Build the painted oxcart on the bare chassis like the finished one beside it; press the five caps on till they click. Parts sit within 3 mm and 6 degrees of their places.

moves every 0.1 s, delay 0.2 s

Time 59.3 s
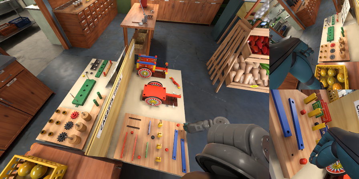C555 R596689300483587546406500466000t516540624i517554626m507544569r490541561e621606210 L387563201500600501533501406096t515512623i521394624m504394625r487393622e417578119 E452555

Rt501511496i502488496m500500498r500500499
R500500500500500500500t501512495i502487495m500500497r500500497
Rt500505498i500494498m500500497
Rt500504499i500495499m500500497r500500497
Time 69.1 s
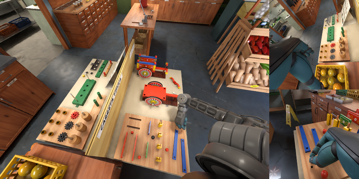C555 R594690300539583460427501431000t514540624i517553626m506543571r490541563e634612273 L387563202500600501533501406096t515512623i521394624m504394625r487393622e417578119 E452555

R506492502511525506500t500495500e497506449
R506493502511525504500i499502500e487514444
R505494501512526503500e477520443
R505494501512526502500e475515447
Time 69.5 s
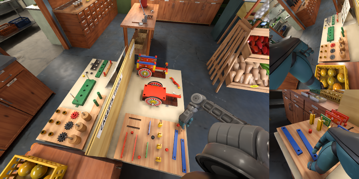C555 R595685301516592463408500462014t514526624i516567626m506543574r490540566e636611253 L387563202500600501533501406096t515512623i521394624m504394625r487393622e417578119 E452555

R505494501512525501500t501501500
R504493501513525500500
R503492500513525499500
R502491499512525497500e483486458
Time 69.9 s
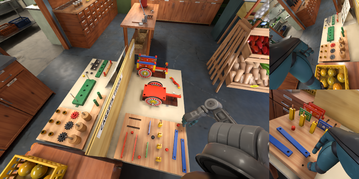C555 R597683302500597477400500500014t515526624i515568626m506543574r490540566e626617230 L387563202500600501533501406096t515512623i521394624m504394625r487393622e417578119 E452555

R501489500511525496500e491475461
R501491499509519497500t500500501e493478471
Re496489486
R499499500
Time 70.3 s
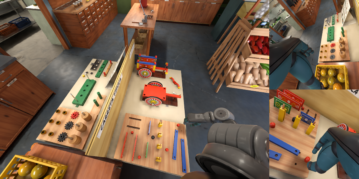C555 R598678303500600498409501541014t515527624i515568626m506543574r490540566e618610209 L387563202500600501533501405096t515512623i521394624m504394625r487393622e417578119 E452555

R500500501500500500500
R500500500
hold
R501497504500500501500e506497504
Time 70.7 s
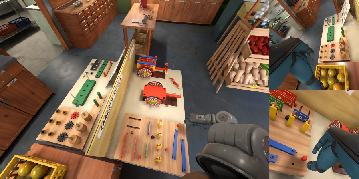C555 R598678303500600500410500544014t515527625i515568626m506543574r490540566e618609209 L387563202500600501533501406096t515512623i521394624m504394625r487393622e417578119 E452555

R505493511501500502500e515492510
R512496523502500504500e513505519
R518506536503500506500e505525530
R520514544504500508500e504531539
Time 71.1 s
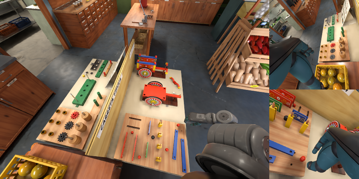C555 R599677305499600501410499544014t515527625i515568626m506543574r490540566e621607211 L387563202500600501533501406096t515512623i521394624m504394625r487393622e417578119 E452555

R522517547505500509500
R524517548505500510500
R523517549506500510500
R523518549506500510500
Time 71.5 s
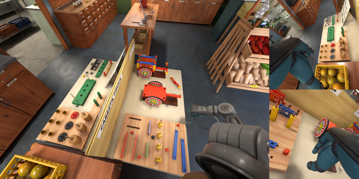C555 R607681323487599506411486544014t515527625i515568626m506543574r490540566e624618226 L387563202500600501533501406096t515512623i521394624m504394625r487393622e417578119 E452555

R524518548505500510500
R523517546504500509500
R521517543504500507500
R517511535503501505500
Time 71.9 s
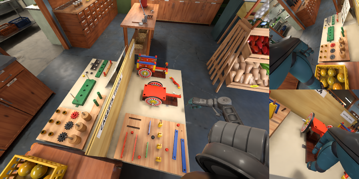C555 R617689347469594515415466541014t515527625i515568626m506543574r490540566e623627258 L387563202500600501533501406096t515512623i521394624m504394625r487393622e417578119 E452555

R512499523502501503500
R508493511
R504495504500500500500
hold
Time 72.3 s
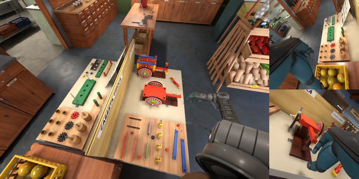C555 R623691360462591518418458540014t515527625i515568626m506543574r490540566e622626273 L387563202500600501533501406096t515512623i521394624m504394625r487393622e417578119 E452555

hold
hold
hold
R500493500493500492500
R501486500486500483500
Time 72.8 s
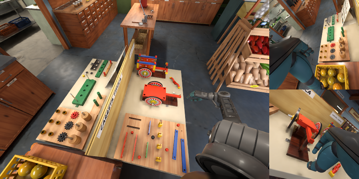C555 R624690361462591518418458539014t515527625i515568626m506543574r490540566e622625275 L387563202500600501533501406096t515512623i521394624m504394625r487393622e417578119 E452555

R503486500483500479500e522477492
R505491499483500479500e521474501
R506495498482500479500
R507496497482500479500
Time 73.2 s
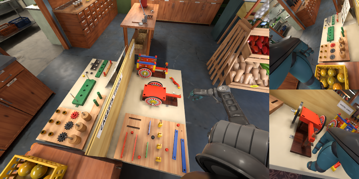C555 R626686360485599499412487545014t515527625i515568626m506543574r490540566e631617272 L387563202500600501533501406096t515512623i521394624m504394625r487393622e417578119 E452555

R506496498483500478500
R506495498483500478500
R503491499483500480500
R501488500485500482500e497488525
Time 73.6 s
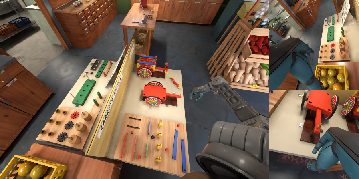C555 R630684358518595474414528543014t515527625i515568626m506543574r490540566e635606280 L387563202500600501533501406096t515512623i521394624m504394625r487393622e417578119 E452555

R500492501491500489500e495497514
hold
hold
hold
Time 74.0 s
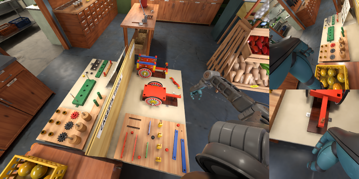C555 R631680358537583458423553536014t515527625i515568626m506543574r490540566e634603287 L387563202500600501533501406096t515512623i521394624m504394625r487393622e417578119 E452555

R504493494499500500500
R511488486497499500500e504502488
R521495474496498499500e504507480
R528504464495497498500e503511474
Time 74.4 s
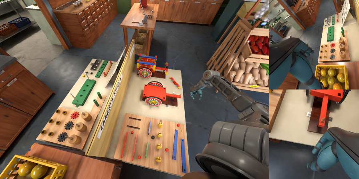C555 R632679357537583457423553536014t515527625i515568626m506543574r490540566e635603286 L387563202500600501533501406096t515512623i521394624m504394625r487393622e417578119 E452555

R532508458493496498500e503510474
R533508458492495498500
R534508458492495497500e504502478
R534509457492495497500e501505478
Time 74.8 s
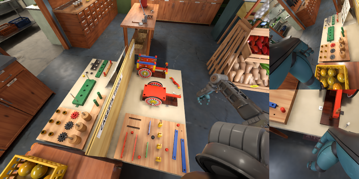C555 R645679340541578452423557527014t515527625i515568626m506543574r490540566e637606273 L387563202500600501533501405096t515512623i521394624m504394625r487393622e417578119 E452555

R533509457491495497500
R533508457491495496500
R534508457492495496500e501502480
R533509457493496497500e499504480
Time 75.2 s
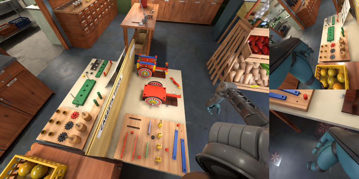C555 R660682321548569446424563513014t515527625i515568626m506543574r490540566e638607264 L387563202500600501533501406096t515512623i521394624m504394625r487393622e417578119 E452555

R530509460494496497500e498505482
R529505464495497497500e498504484
R520497474496498498500e500500487
R511490486497498499500
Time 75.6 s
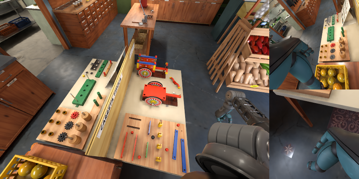C555 R673685305554562443426567503014t515527625i515568626m506543574r490540566e638608258 L387563202500600501533501406096t515512623i521394624m504394625r487393622e417578119 E452555

R505491496
hold
hold
R500500500
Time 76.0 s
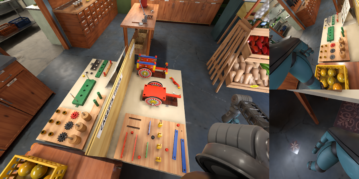C555 R679683298557559442427569499014t515527625i515568626m506543574r490540566e638607253 L387563202500600501533501406096t515512623i521394624m504394625r487393622e417578119 E452555

hold
Rt500496500i500506501m500500504r500500501
Rt499485502i500518502m499502519r500498513
Rt500471501i503529501m498522542r498511539
Rt500467498i506532497m497555545r496547554
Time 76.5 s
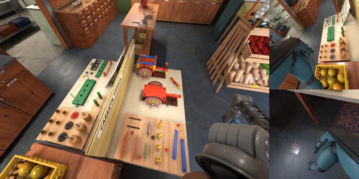C555 R679683297556559442427569499021t515522625i515574627m506543580r490539569e638607253 L387563202500600501533501406096t515512623i521394624m504394625r487393622e417578119 E452555

Rt501475496m499554530r496565541
Rt500487497m500540510r499549517
Rm500518500r501523500
Rr501511498
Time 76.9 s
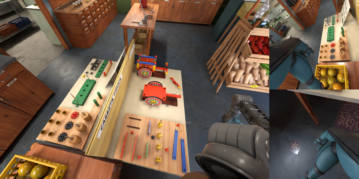C555 R679683297556559442427569499094t515491624i520605624m504594626r486590624e638607253 L387563202500600501533501406096t515512623i521394624m504394625r487393622e417578119 E452555

R499498500t500505501i500495501m500495499r500499498
R493490503501502501500t500511502i500488502m500489500r500491499
R485482507502505502500t500515501i500486501m500488500
R470484515504509503500t500513500i500488500m500488500r500488500
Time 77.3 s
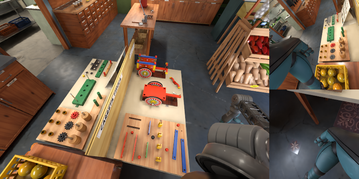C555 R678682298556559442427569499096t515491624i521603625m504601625r487601622e638607253 L387563202500600501533501406096t515512623i521394624m504394625r487393622e417578119 E452555

R456490521505512504500t500510500i500490500m500488500r500488500
R448493525507514505500t500511500i500489500m500488500r500488500
R447493525508516506500t500513500i500489500m500488500r500488500
R447493525509518506500i500490500m500489500r500494500
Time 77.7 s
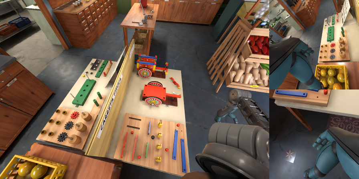C555 R660676306542567439425563517061t515508625i521585626m504584625r487583622e636611251 L387563202500600501533501406096t515512623i521394624m504394625r487393622e417578119 E452555

R447493525510518505500t500509500i500495500m500495500r500495500
R447493524510519504500t500502500i500495500m500496500r500496500
R447493523511520504500t500503500
R447493524512520503500t500502499i500496499
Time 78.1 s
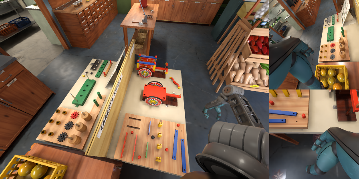C555 R636673317520578441429553546041t515519625i521576626m504574625r487575622e629620249 L387563202500600501533501406096t515512623i521394624m504394625r487393622e417578119 E452555

R447494523512520502500t500500499i500499500
R446494523512521501500t500501500
R446493523513521501500e481515489
R446493523513521500500e483512490
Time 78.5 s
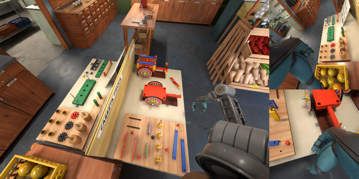C555 R615671326504587451443542571037t515520624i521573625m504573625r487573622e622628247 L387563202500600501533501406096t515512623i521394624m504394625r487393622e417578119 E452555

R447493523512521498500e480513493
R445494524512520497500e492505498
R445494523512520497500e510494505
R446494522511519496500e506498515
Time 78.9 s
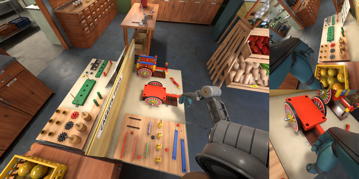C555 R587668339492596472473525593037t515521624i521573626m504573625r487573622e613635243 L387563201500600501533501406096t515512623i521394624m504394625r487393622e417578119 E452555

R444494522510518496500e486513523
R442494524509517496500
R444495524508516495500
R448497523507514494500
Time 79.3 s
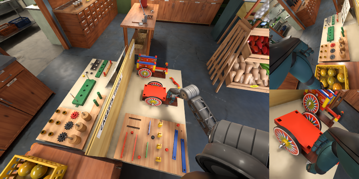C555 R563665349493599489501511599037t515521624i521573626m504573625r487573622e608639253 L387563202500600501533501406096t515512623i521394624m504394625r487393622e417578119 E452555

R453502520506512495500
R471512512504509497500
R489521504503505498500
R500516500
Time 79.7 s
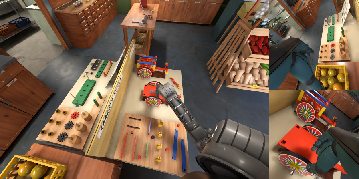C555 R544667358499600499519502598037t515521624i521573626m504573625r487573622e594645265 L387563202500600501533501406096t515512623i521394624m504394625r487393622e417578119 E452555

R501506500
hold
hold
R500506499t500505500i500494500m500495500r500495500
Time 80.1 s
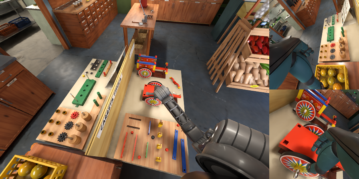C555 R544671358500600500521500598037t515521624i521573626m504573625r487573622e593646263 L387563202500600501533501406096t515512623i521394624m504394625r487393622e417578119 E452555

R501512500
R501517499t500505500i500494500m500495500r500495500
R501517500t500504500i500494500m500495500r500495500
R500515500t500504500i500494500m500495500r500495500
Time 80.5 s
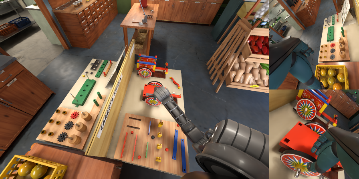C555 R544675358500600500521500598027t515526624i521567626m504568625r487568622e593646262 L387563202500600501533501406096t515512623i521394624m504394625r487393622e417578119 E452555

R500511500t500504500i500494500m500495500r500495500
R500507499t500504500i500493500m500495500r500495500
R500503500t500504500i500494500m500495500r500495500
R499501500t500504500i500493500m500495500r500495500
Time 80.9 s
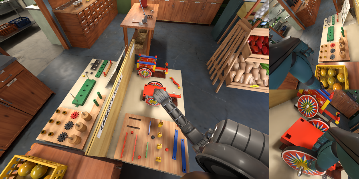C555 R544680358500600500521500598017t515530624i521561626m504563625r487563622e593646260 L387563202500600501533501406096t515512623i521394624m504394625r487393622e417578119 E452555

R500501500t499505500i500498499m500495500r500494500
Rt499500500m500495500r500494500
Rm500497500r500494500
Rt502517494i500488496m500496497r500497499
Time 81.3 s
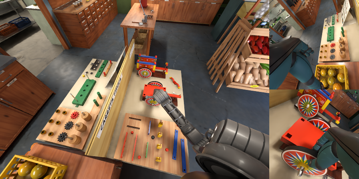C555 R544681358500600500521500598010t515532625i521557626m504557626r487556622e593646260 L387563202500600501533501406096t515512623i521394624m504394625r487393622e417578119 E452555

Rt504534486i499480493m501493496r501495498
R499500500499500500500t506543477i498476489m501490494r501494497
R500499501497500500500i497476488
R500499502495500501500m500490495e500499510
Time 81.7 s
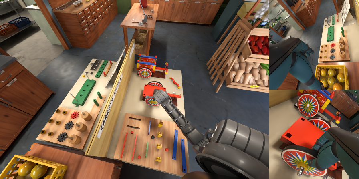C555 R544681358500600500520500598006t515533625i523554626m504555625r487554622e593646260 L387563202500600501533501406096t515512623i521394624m504394625r487393622e417578119 E452555

R500499500494500501500i497475487
R500499497495500501500
R499500495497500501500
R499500494
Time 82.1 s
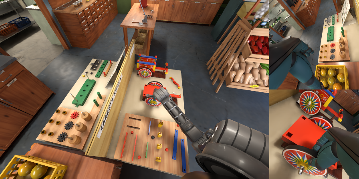C555 R544681357499600493520507598006t515534624i521554626m503555625r487554622e593646263 L387563202500600501533501406096t515512623i521394624m504394625r487393622e417578119 E452555

R499499494
R499499494
R499500494
R499500493
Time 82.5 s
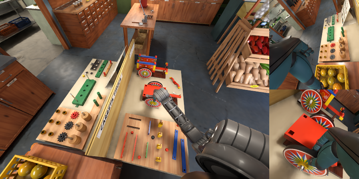C555 R544681355498600492520509598006t515534624i521554626m503555625r487554622e593646262 L387563202500600501533501406096t515512623i521394624m504394625r487393622e417578119 E452555

R499500492
R499499494
R499499494
R499500494
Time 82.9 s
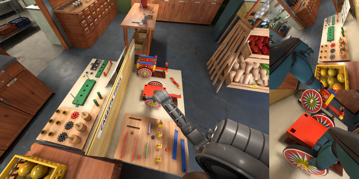C555 R543681353498600492520509598006t515534624i521554626m503554625r487554622e593646260 L387563202500600501533501406096t515512623i521394624m504394625r487393622e417578119 E452555

R499500494
R499499494
R499500494500500499500t505541478i498474486m501491496e504498499
R499500495501500499500e508497500
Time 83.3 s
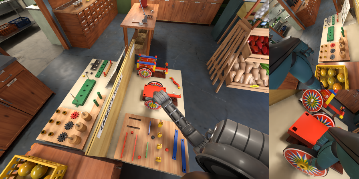C555 R543681350498600491520509598006t516534624i521555626m503554625r487553622e593646258 L387563202500600501533501406096t515512623i521394624m504394625r487393622e417578119 E452555

R500500495e509497499
R499500494501500500500e508497499
R499500494502500500500e508497499
R499500495e507498499
